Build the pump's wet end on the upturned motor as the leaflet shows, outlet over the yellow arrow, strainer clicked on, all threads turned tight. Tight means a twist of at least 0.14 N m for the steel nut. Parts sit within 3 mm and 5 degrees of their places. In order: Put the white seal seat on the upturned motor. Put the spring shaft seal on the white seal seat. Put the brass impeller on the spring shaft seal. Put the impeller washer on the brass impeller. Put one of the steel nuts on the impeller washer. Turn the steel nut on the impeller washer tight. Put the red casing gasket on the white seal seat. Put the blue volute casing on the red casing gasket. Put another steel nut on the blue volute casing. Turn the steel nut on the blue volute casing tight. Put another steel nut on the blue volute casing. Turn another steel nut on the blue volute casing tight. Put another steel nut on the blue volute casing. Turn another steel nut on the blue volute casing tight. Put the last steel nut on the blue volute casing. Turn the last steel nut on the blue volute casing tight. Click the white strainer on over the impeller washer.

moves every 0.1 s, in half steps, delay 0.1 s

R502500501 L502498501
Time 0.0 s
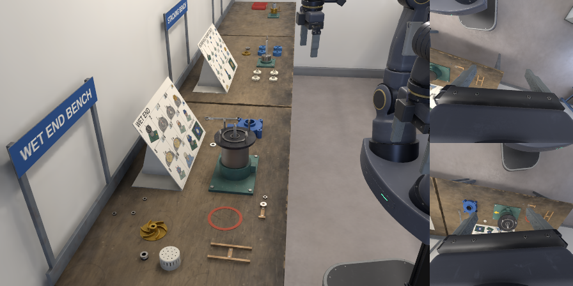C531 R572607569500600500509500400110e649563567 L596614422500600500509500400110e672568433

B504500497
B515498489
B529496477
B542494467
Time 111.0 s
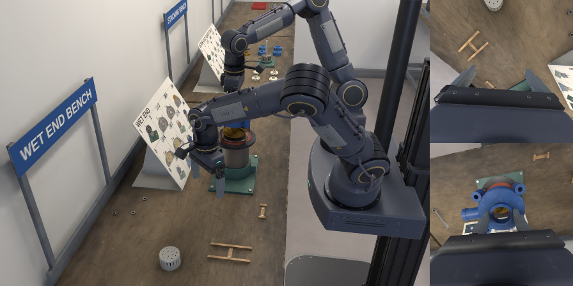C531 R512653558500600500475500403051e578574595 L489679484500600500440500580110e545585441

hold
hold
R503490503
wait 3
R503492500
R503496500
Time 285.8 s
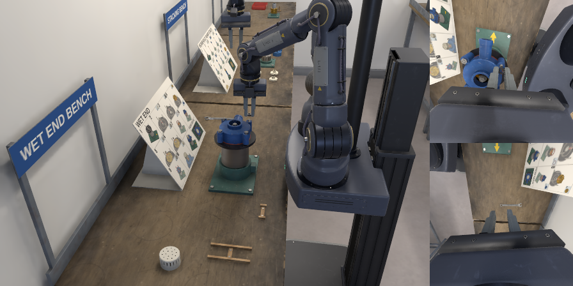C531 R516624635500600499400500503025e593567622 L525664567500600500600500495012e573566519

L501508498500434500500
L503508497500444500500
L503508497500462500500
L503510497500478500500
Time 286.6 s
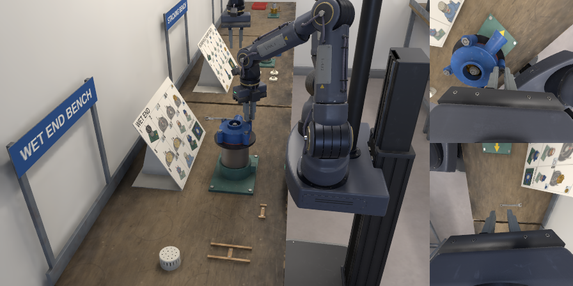C531 R516624635500600499400500503025e593567622 L525668567500600500589500545012e577568526

L501502496500548500500
L500502497500596500500
L500502497500618500500
L500502497500620500500
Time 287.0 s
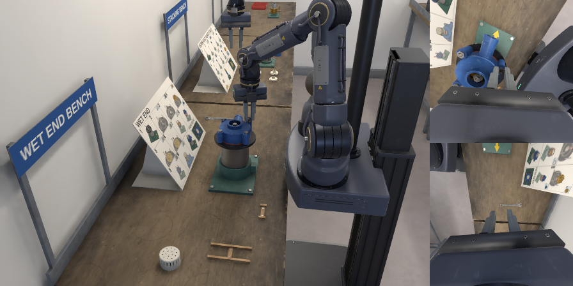C531 R516624635500600499400500503025e593567622 L525668567500600500600500504012e574567523

L500500497500622500500
L500500497500620500500
L501500498500622500500
L501500498500620500500
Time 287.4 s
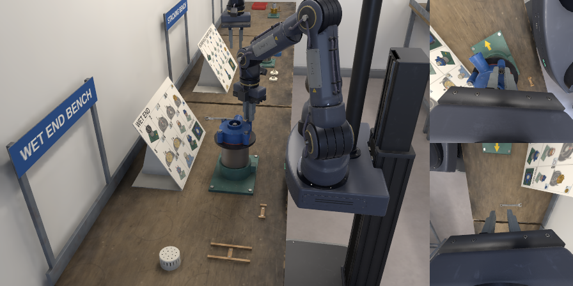C531 R516624635500600499400500503025e593567622 L525668567500600500567500426012e566566516

L501500498500622500500
L501500498500618500500
L501500498500618500500
L503500497500616500500
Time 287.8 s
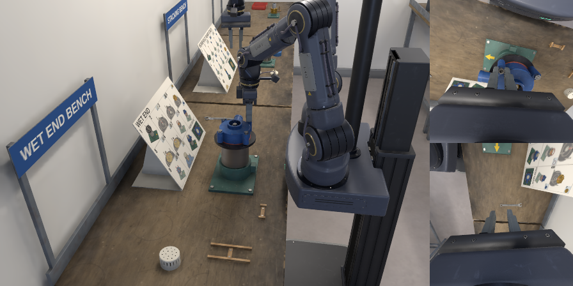C531 R516624635500600499400500503025e593567622 L524668567499600500486500401012e559566511

L503500497498620499500
L503500497498618499500e476506488
L503500497500618500500
L503500497500618500500
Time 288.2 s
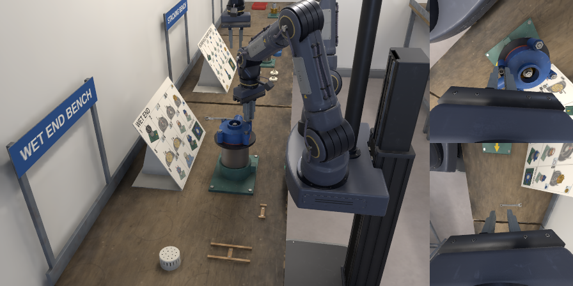C531 R516624636500600499400500503025e593567622 L525668567500600500416500447012e553567508

L503500497500620500500
L503500497500620500500
L503500497500620500500
L501500496499618502500
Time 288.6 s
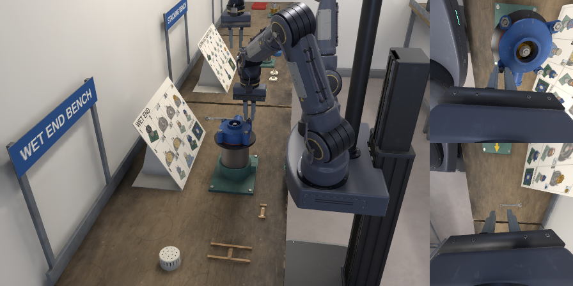C531 R516624635500600499400500503025e593567622 L525668567500600500405500530012e547568504

L501500496499618502500
L501500496500618500500
L501500496500618500500
L501500496500618500500
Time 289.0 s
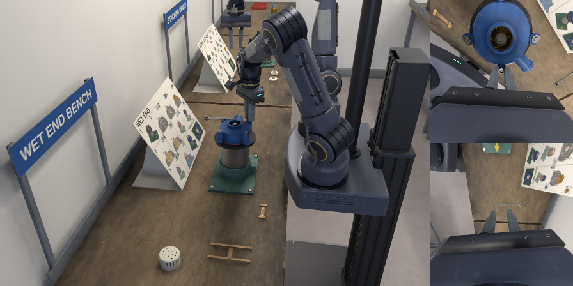C531 R516624635500600499400500503025e593567622 L525668567500600500461500592012e541570501

L501500496499618502500e478510489
L501498496499612502500
L501498496500572500500
hold
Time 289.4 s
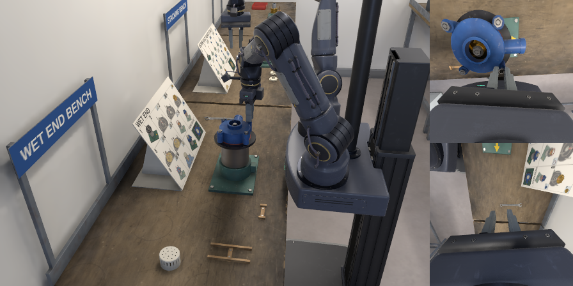C531 R516624635500600499400500503025e593567622 L525668567500600500539500592012e536573499

L501498496500504500500
hold
L501498498500500500500
hold
hold
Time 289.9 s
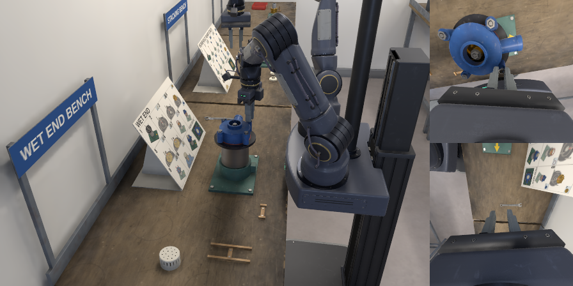C531 R516624635500600499400500503025e593567622 L525668567500600500545500589012e535573498

hold
L501498498500500500500
hold
hold
hold
L501498498500500500509
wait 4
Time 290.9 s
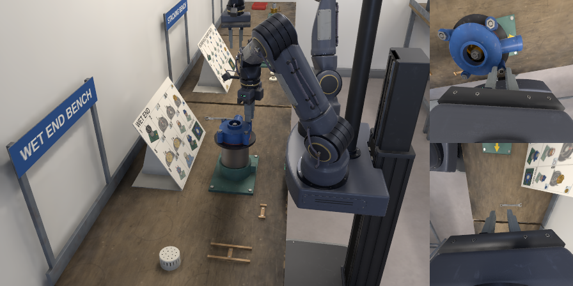C531 R516624635500600500400500503025e593567622 L525668567500600500545500589021e535573498

L503500497500468500500
L503500497499420502500
L501498498499388502500
L501498498500382500500
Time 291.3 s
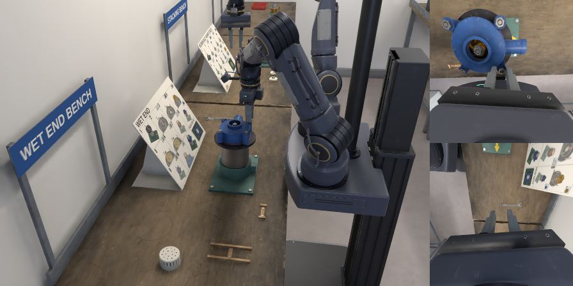C531 R516624635500600500400500503025e593567622 L525669567500600500520500598021e537572499

L501498498502378501500
L501498498502380501500
L500498500500380500500
L501498498500378500500
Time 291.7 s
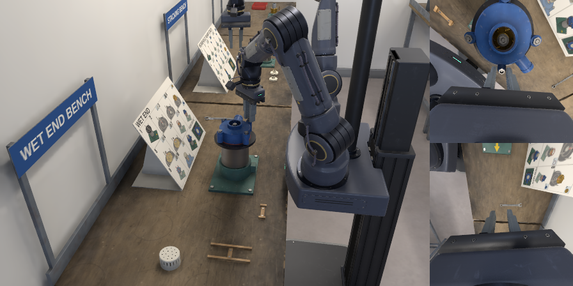C531 R516624635500600500400500503025e593567622 L525668567500600500439499579021e542570501

L501498498500382500500
L501498498500382500500
L500500497500382500500
L500500497500382500500
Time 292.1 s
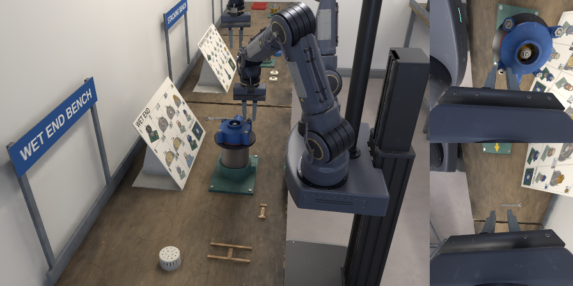C531 R516624635500600500400500503025e593567622 L525668567500600500400500502021e548568505

L501498498500380500500e533492520
L501498498502382501500
L503498497502378501500
L503500497500382500500
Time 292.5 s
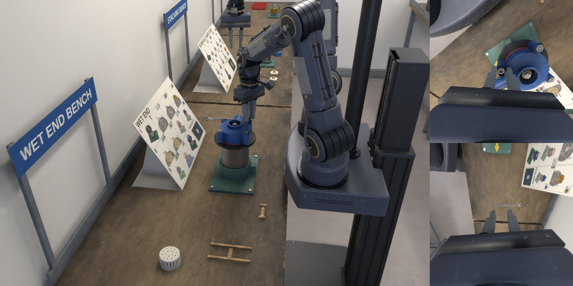C531 R516624635500600500400500503025e593567622 L525668567500600500434500425021e554567508

L501500498500382500500
L501498498500382500500
L503498497500380500500
L503498497500382500500
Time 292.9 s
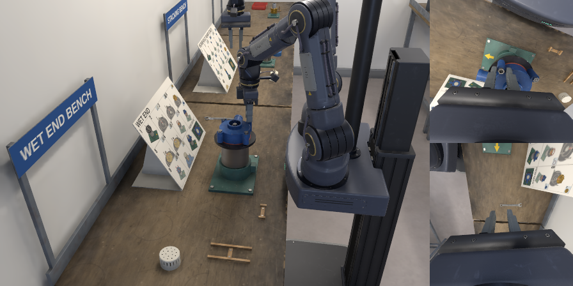C531 R516624635500600499400500503025e593567622 L525668567500600500515500401021e560566512

L503498497502378501500
L501498498502378501500
L501500498500382500500
L501500498500380500488e540506536
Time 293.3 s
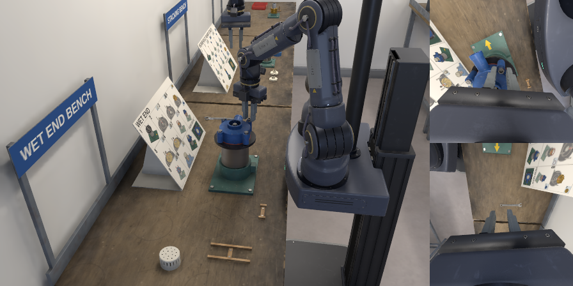C531 R516624635500600500400500503025e593567622 L525668567500600500585500447021e567566517

L501498498500410500500
L503498497500460500500
hold
hold
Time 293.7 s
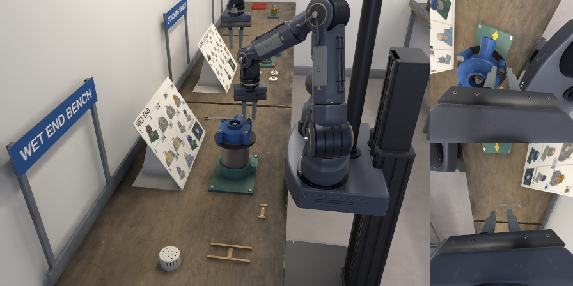C531 R516624636500600499400500503025e593567622 L525668567500600500600500507020e573567522

L501500498502500501500
hold
hold
L501500498500548500500
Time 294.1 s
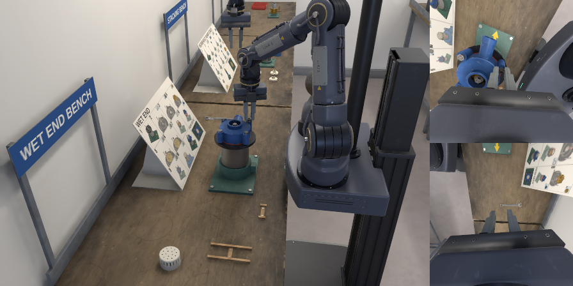C531 R516624635500600499400500503025e593567622 L525668567500600500600500507012e573567522

L501500498500598500500
L501500498500618500500
L501500498500620500500
L501500498500618500500
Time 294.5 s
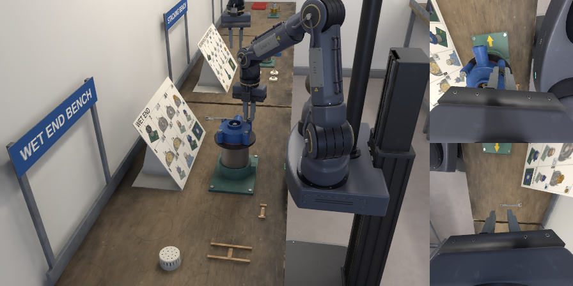C531 R516624635500600499400500503025e593567622 L525668567500600500588500453012e567566518

L503500497500620500500
L503500497500622500500
L503500497500620500500
L503500497500620500500
